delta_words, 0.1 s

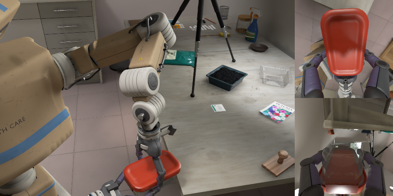R 3 662 524, 84 7 53, -53 0 85, 70, tips 0 -45 146, 0 41 146. L 9 623 530, 1 100 2, 54 1 -84, 90, tips 0 58 146, 0 -49 147. Camera 719, 0 57 83, 100 0 0

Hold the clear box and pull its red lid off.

R right 0 close 15t500534492i500452483 L up 4 away 1 tipaway 0 close 15t500465498i500549487
